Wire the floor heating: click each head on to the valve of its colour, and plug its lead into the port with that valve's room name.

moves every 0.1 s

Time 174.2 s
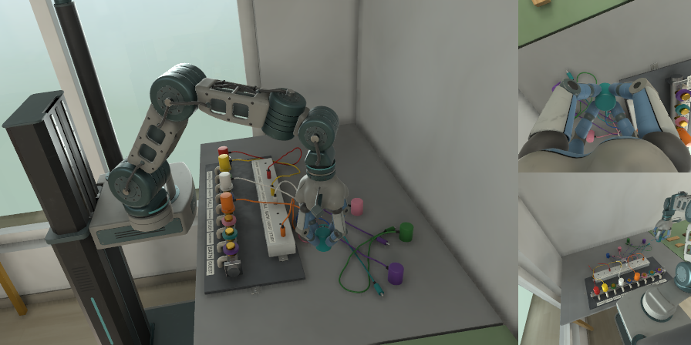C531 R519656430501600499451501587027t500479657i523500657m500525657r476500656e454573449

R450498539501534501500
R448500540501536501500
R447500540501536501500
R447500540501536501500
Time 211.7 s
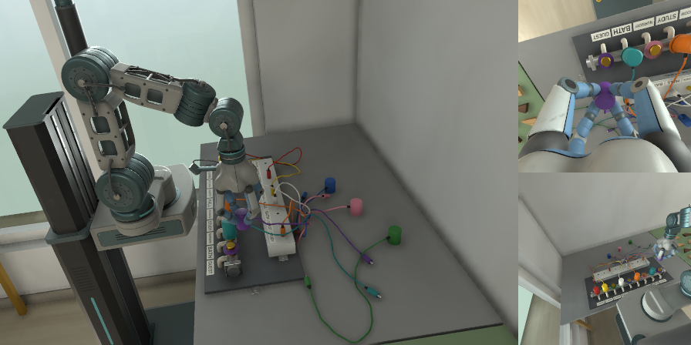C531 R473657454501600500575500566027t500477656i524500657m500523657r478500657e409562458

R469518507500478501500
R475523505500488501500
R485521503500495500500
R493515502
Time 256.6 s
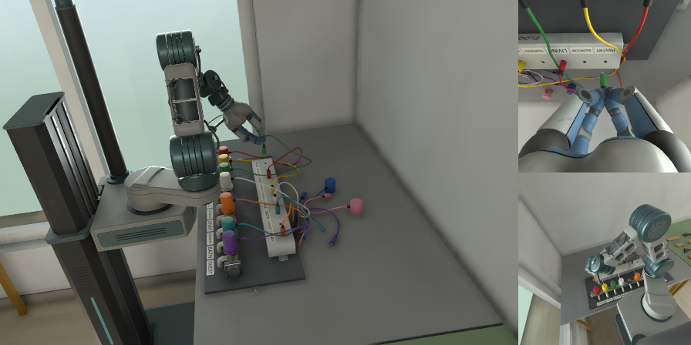C531 R485665570558581506550459576000t500492660i511500660m500511659r488500659e441569515

R499510502
R501502499500499499500
hold
hold
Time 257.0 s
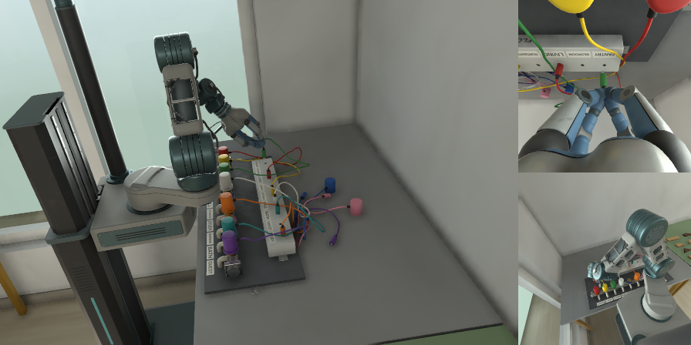C531 R484667571561579507548456576000t500492660i511500660m500511659r488500659e440570517

hold
R500500499
hold
hold
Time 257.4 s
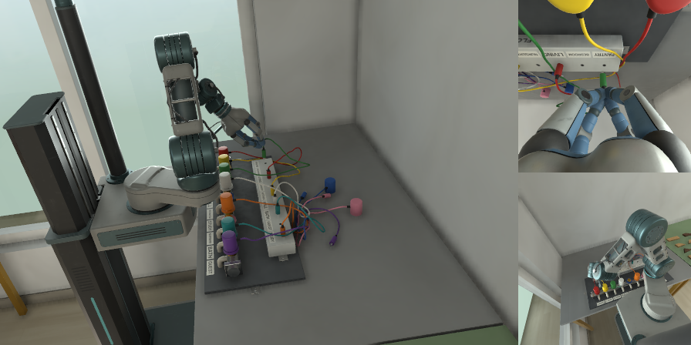C531 R484667571561579507548457576000t500492660i511500660m500511659r488500659e440570517

hold
hold
hold
hold
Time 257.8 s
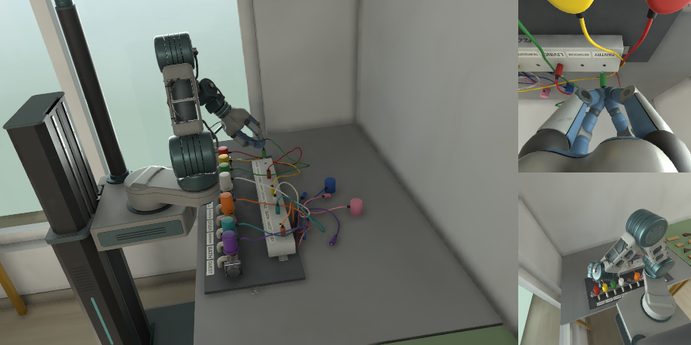C531 R485667571561579507548457576000t500492660i511500660m500511659r488500659e440570517

hold
hold
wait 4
R500501500
R501503501500500502500
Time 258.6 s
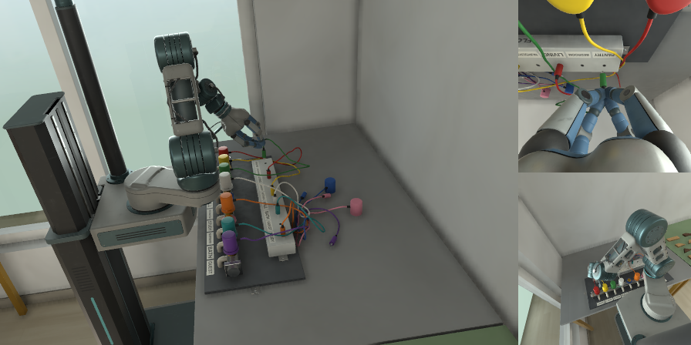C531 R484667571561579507548457576000t500492660i511500660m500511659r488500659e440570517

R502506502500500504500
R503508502500500505500
R504508502500500505500
R505507502
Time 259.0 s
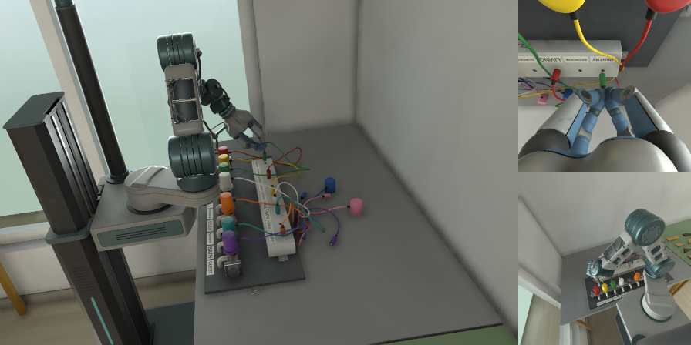C531 R486671572555583506551460576000t500492660i511500660m500511659r488500659e442571517

R506505501500500501500
R505504500
R503502500500500501500
R502501499499500506500
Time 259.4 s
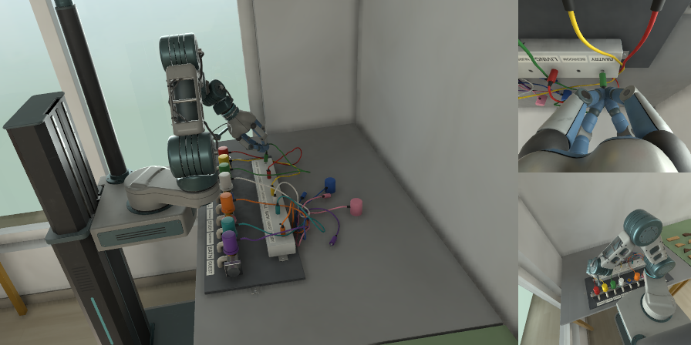C531 R487672572554584506551461577000t500492660i511500660m500511659r488500659e443571518

R502499499499500511500
R503498500499500515500
R503498500499500517500
R504499500499500518500
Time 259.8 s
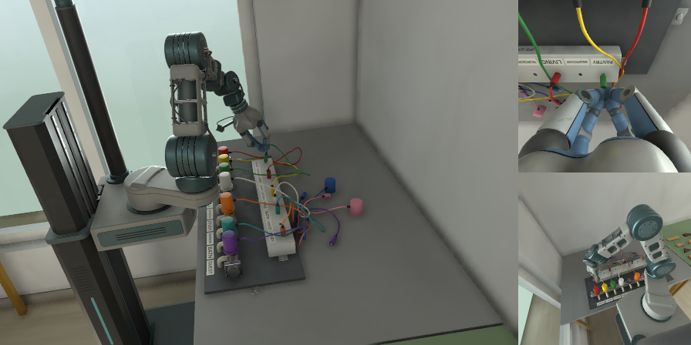C531 R488672572535594504559475577000t500492660i511500660m500511659r488500659e448570514

R504499499498500518500
R504500499498500518500
R503501500499500518500
R503501499499500516500
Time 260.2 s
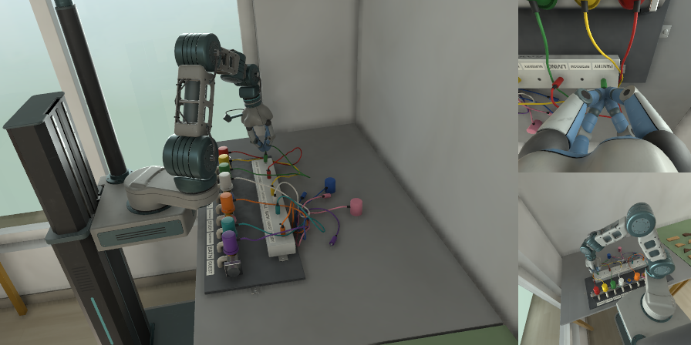C531 R489671572510599501563493578000t500492660i511500660m500511658r488500659e456571514

R503501499499500514500
R501502499499500509500
R500502500
R499502500
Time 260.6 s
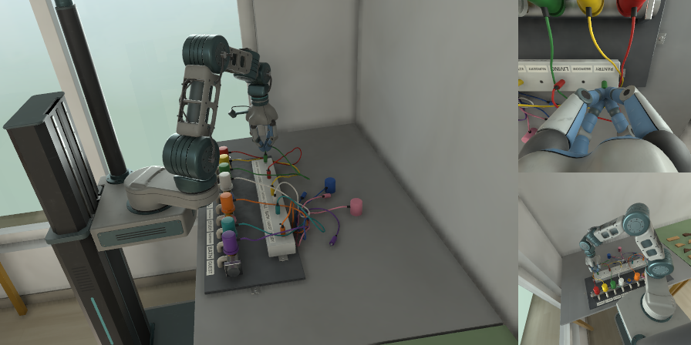C531 R489671572500600500563500578000t500492660i511500660m500510658r488500659e460572515

hold
hold
hold
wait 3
R500505500
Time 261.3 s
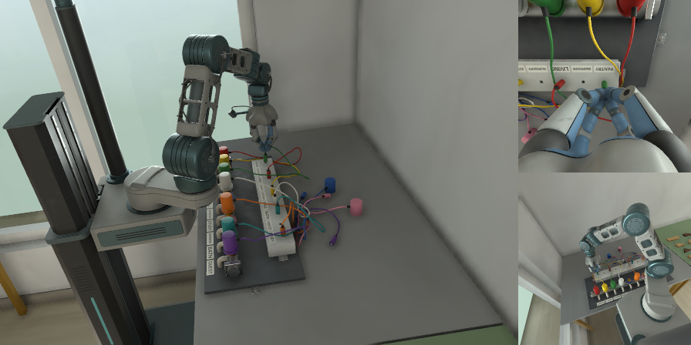C531 R489671572500600500563500578000t500492660i511500660m500510658r488500659e460572515

R501508500
R501511500
R500513500
R500514499
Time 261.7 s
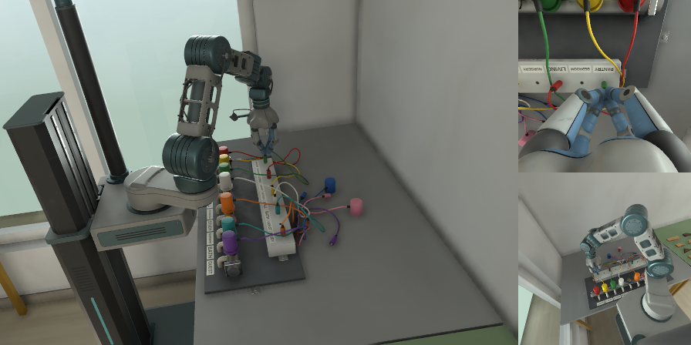C531 R490674572500600500563500578000t500493660i511500660m500510658r488500659e461573516

R499515499
R499515500
R499514500
R500515500
hold
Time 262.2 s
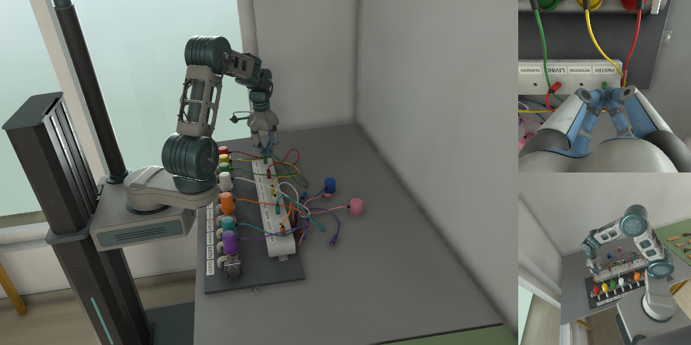C531 R490676571500600501563500578000t500493660i511500660m500510658r488500659e462574517

hold
R500511500t500510495r512500494
R500509500t500502497i495500496m500497497r504500496
R500506500t500484500i510500498m500511499r490500498
R499501500t500477499i519500498m500521500r481500499
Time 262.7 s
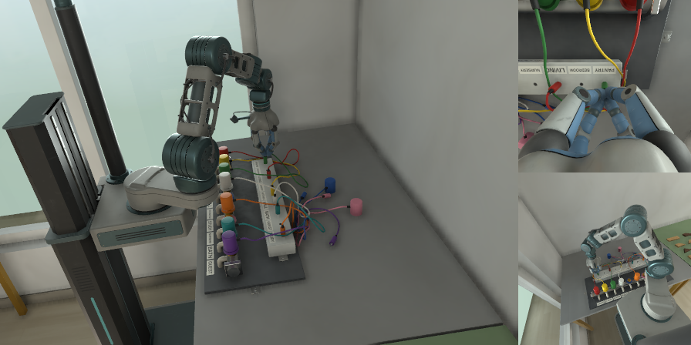C531 R490676571500600500563500578001t500491658i513500659m500511657r486500658e462574517

R499494500t500478499i521500498m500523500r480500499
R501485498500499500500t500486498i514500499m500518500r484500500
R505474492499498500500t500494499m500507500r493500500
R509467483497495502500t500498500r498500500
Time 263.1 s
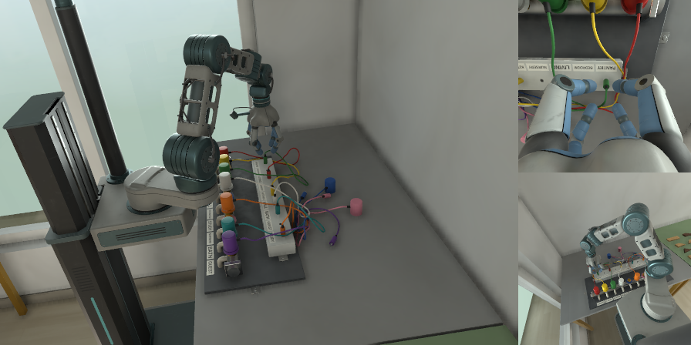C531 R491670570500600499562501579047t500468657i532500657m500534657r467500657e461572514

R515469469494491504500m500499500r501500500
R522477457491486506500
R528487448489482508500
R530496443488480510500
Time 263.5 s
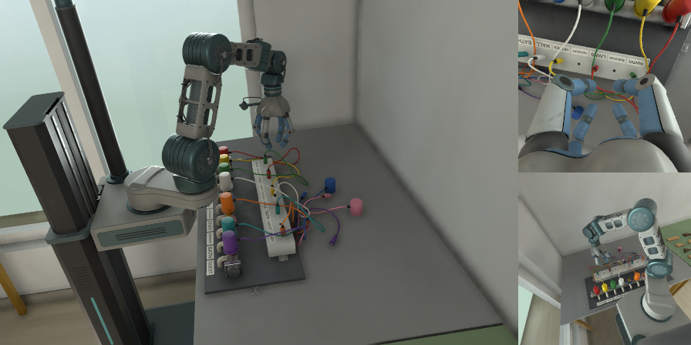C531 R500660553493599488545514588047t500467657i533500657m500533658r467500657e463570508

R531501441487479512500
R532502441487479513500
R530502443488480513500
R528502445489481513500e528506534
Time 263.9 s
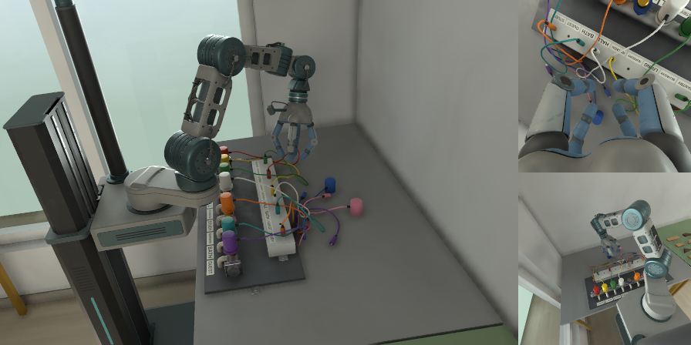C531 R513659528482593468513534593046t500467657i533500657m500533657r467500657e472574512

R527502445490482514500e534511540
R527503446489482514500e540521539
R526508446490483514500e544529531
R526514444491485514500e544535521
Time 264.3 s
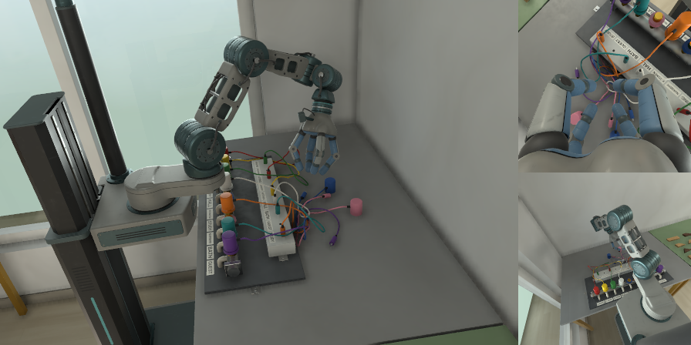C531 R526661506474584453482544588046t500467657i533500657m500533657r467500657e487581525

R525524447492488512500e540538509
R523533451493491509500e534538496
R519538459495493506500
R515539470497495504500
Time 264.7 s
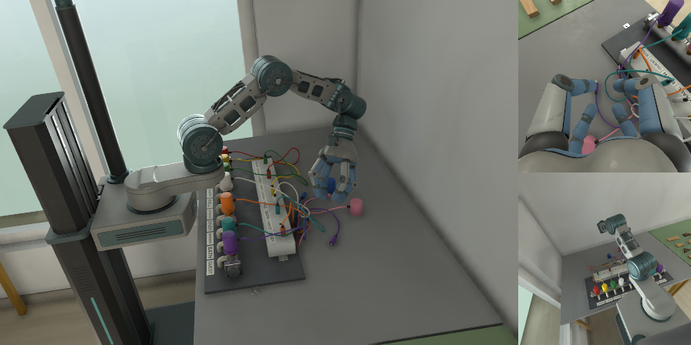C531 R535673485469576443464547581046t500467657i533500657m500533657r467500657e502596525

R510532483498497502500
R505523492
R502512498
hold
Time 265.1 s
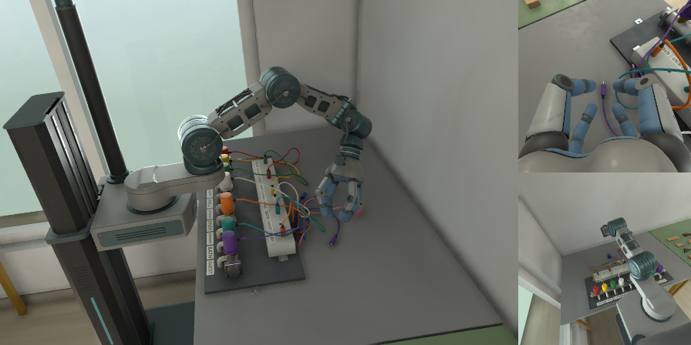C531 R538683481469574441462547579046t500467657i533500657m500533657r467500657e505602523

R501501500
hold
hold
hold
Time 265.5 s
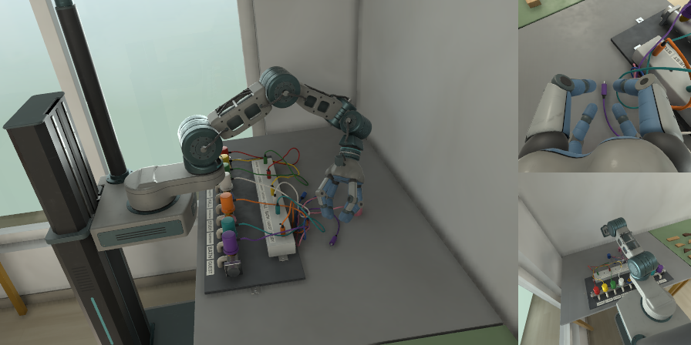C531 R538683481469574441462547579046t500467657i533500657m500533657r467500657e505602523

R500507498500499500500t500505500i496500500m500495500r505500500
R499515496500497500500
R499522495500496500500i496500500
R499525496500497500500t500503499i496500499m500495499r504500499
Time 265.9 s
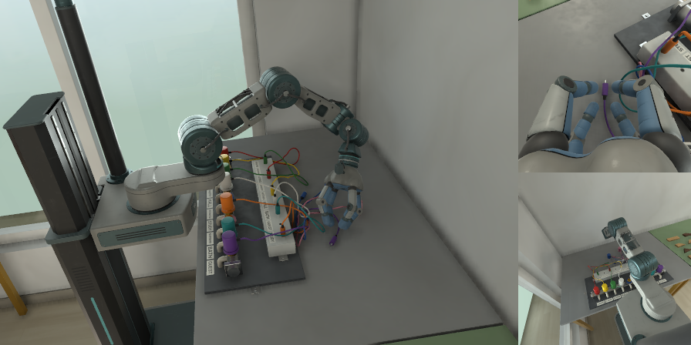C531 R538690479471574439458547578037t500472657i529500657m500528657r472500657e506602522

R500521498t500509496i487500495m500486494r514500494
R500513499t500500501i499500500m500499500r500500501
R500505500t500497501m500503501r497500501
R500501500t500495502i505500503m500507503
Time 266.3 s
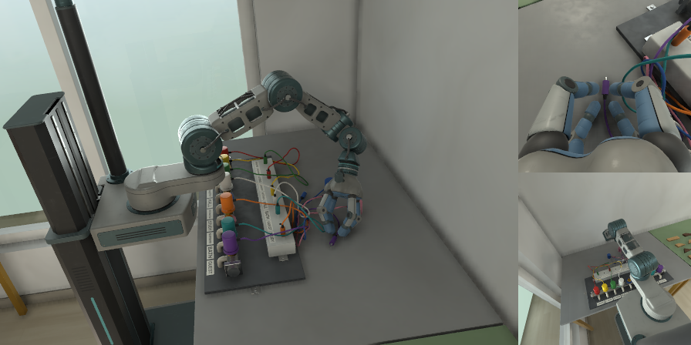C531 R538695479472574439458548577033t500473657i526500656m500525656r475500657e507605522

hold
Rr497500501
Rm500503501
R500500500500499500500r497500501
Rm500503501e499499494
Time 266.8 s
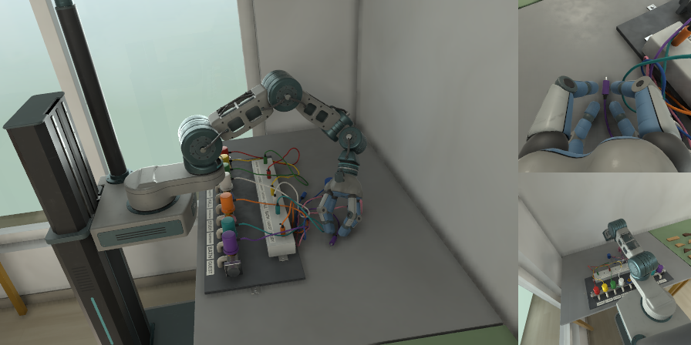C531 R538695479472574439458547577034t500472657i527500658m500526657r474500657e507604522

Rm500504501r496500501e498501489
R500501499
Rm500503501r497500502e497507490
hold
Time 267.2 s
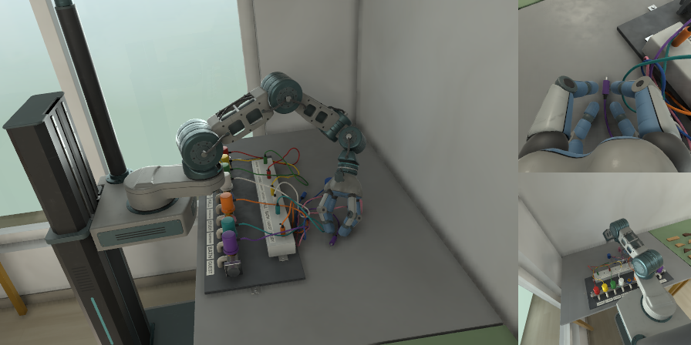C531 R538695479473574439457548577036t500472657i527500658m500527657r473500657e506605518

Re496510491
Rm500503502e496513491
Re497515493
R500503499t500505500i495500500m500496501r505500500
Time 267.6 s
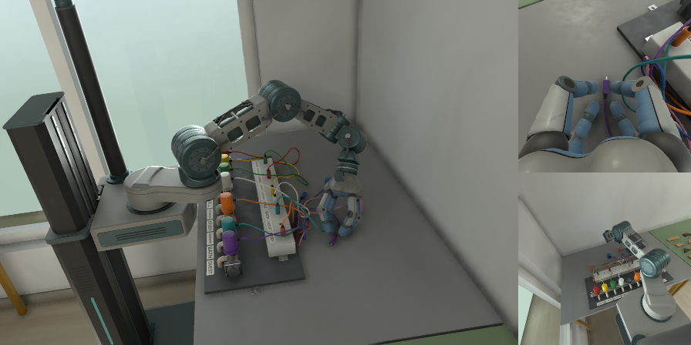C531 R538694479473574439457548577036t500472657i527500658m500527658r473500658e504610515

R500506499m500495500
R500507499t500505500i495500500m500495500r505500500e499508498
R500505499t500505500i494500500m500496500r504500500
Rt500505500i495500500m500497501r503500501
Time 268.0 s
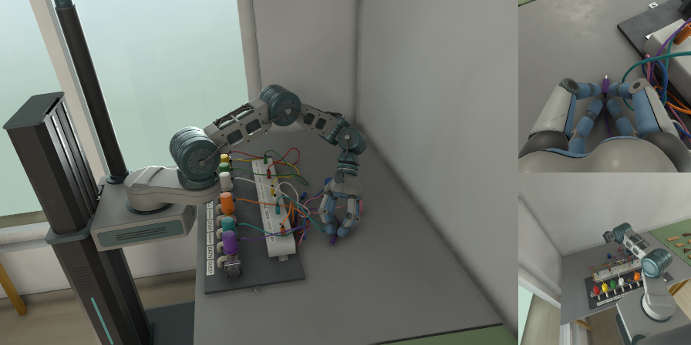C531 R538696479473574439457547577021t500478657i522500658m500518656r482500656e504612515

Rt500505500i494500500m500498501r502500501
Rt500505500i494500500m500498501r502500501
Rt500505500i494500500m500497501r503500501
Rt500505500i494500500m500497501r503500501
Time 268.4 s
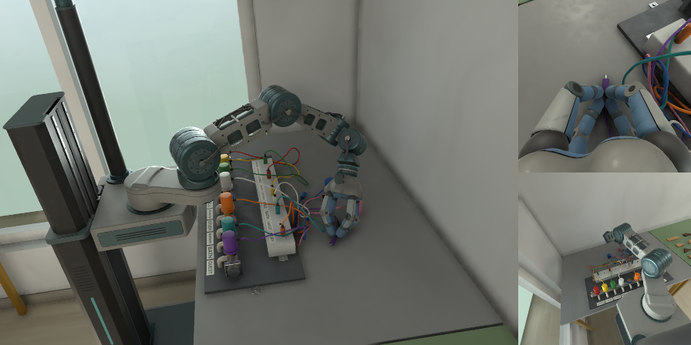C531 R538696479472574439457547577011t500485658i515500658m500514657r486500657e504612515

Rt500505500i494500500m500497501r504500501
Rt500505500i494500500m500496500r505500500
Rt500506500i494500499m500495500r506500500
R500501499t500507499i492500498m500494499r507500499
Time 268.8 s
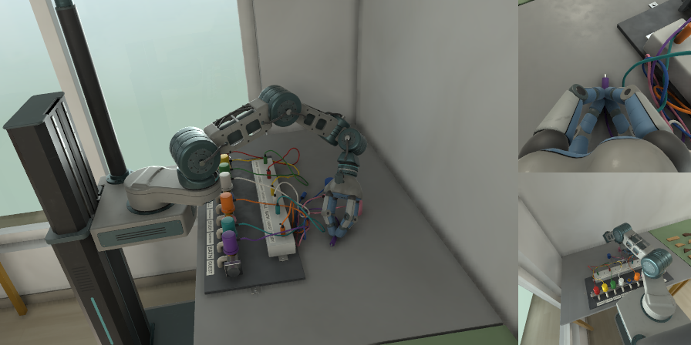C531 R538696479472574439457547577005t500489659i511500659m500513658r488500659e504612515

R500499499t500508499i491500498m500493499r502500499
R500494499t500509498m500492498
R500486499m500493498e498487501
R499473500500501499500t500509495i488500494m500490495r512500495e498475503
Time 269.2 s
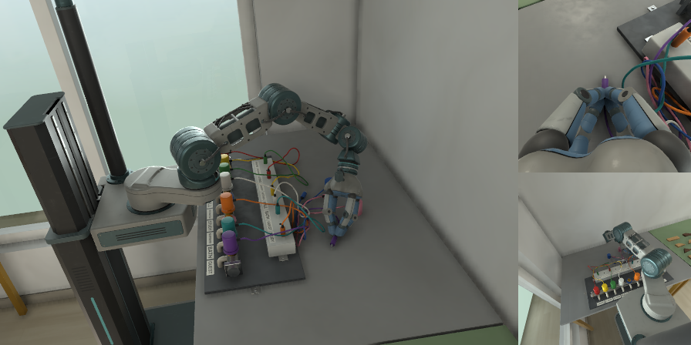C531 R538693479472574439457547577002t500491661i511500661m500512660r486500659e504610515

R498459500t500511494i484500492m500486493r516500494e493463506
R494448500501502497500t500511494e486455502
R487440501502504493500r515500493e473451492
R480438501504506489500e460449481
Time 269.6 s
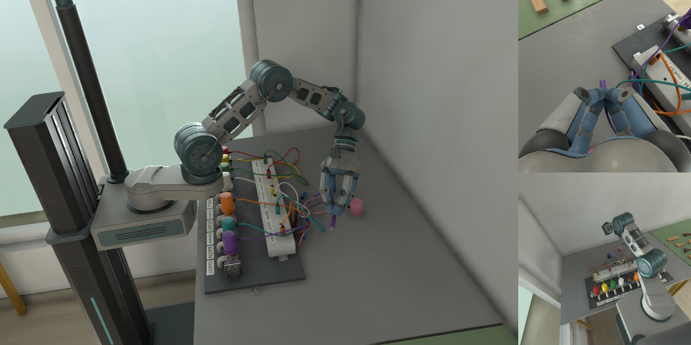C531 R535673479475577441463548579001t500491660i510500661m500511660r488500660e498591514

R474440501505508486500e450450474
R471448502506511484500
R472460502508513482500
R474475501510514481500
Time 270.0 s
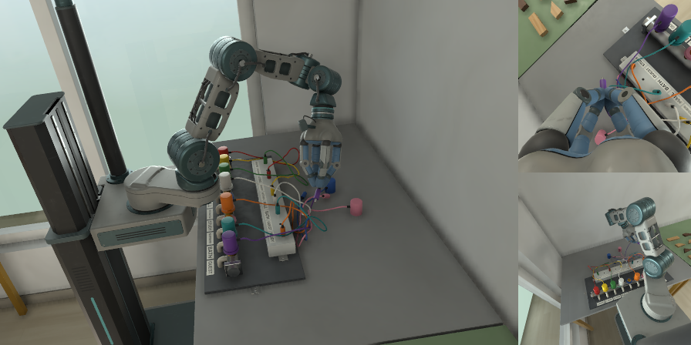C531 R525651480488587452486546587001t500491660i510500661m500511660r488500660e475572500

R475488500511515480500
R475496500513516479500
R476499501514517480500
R476499502516518481500
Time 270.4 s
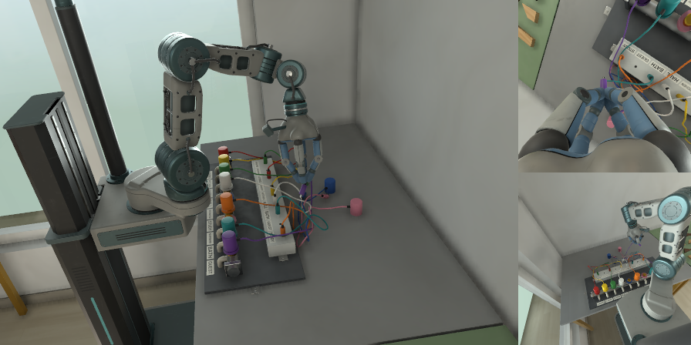C531 R515648480506595469518530594001t500491660i510500661m500511660r488500660e449564480

R476500503517518482500
R476500502518517482500
R476500501519517483500
R476503502519516485500
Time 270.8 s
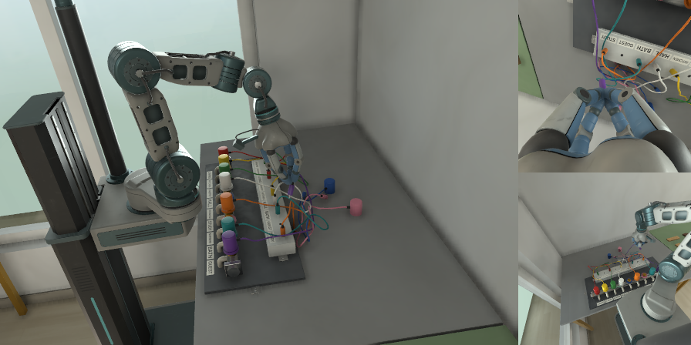C531 R505648481526596489545499589001t500491660i510500661m500511660r488500660e425563465

R475508503518514487500e450506474
R476516503515511487500e457504476
R479524501510507487500e472499483
R486530501506503486500e484492496
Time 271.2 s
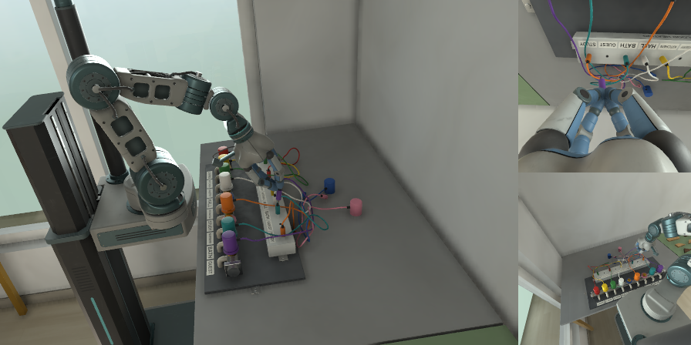C531 R496654482543590503555471578001t500491660i510500661m500511660r488500660e408565454

R492532501504501485500e495491511
R495529501503500486500e501495519
R498522502502499490500e504499517
R499514501501499494500e504501512
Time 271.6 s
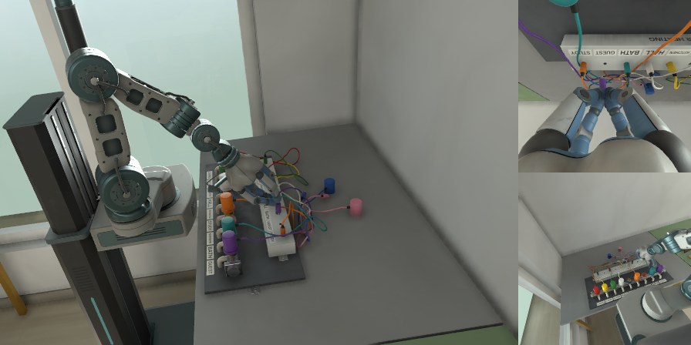C531 R494666482559580506549458576001t500491660i510500661m500511660r488500660e408563460

hold
R500501500500500499500
R501500500
hold
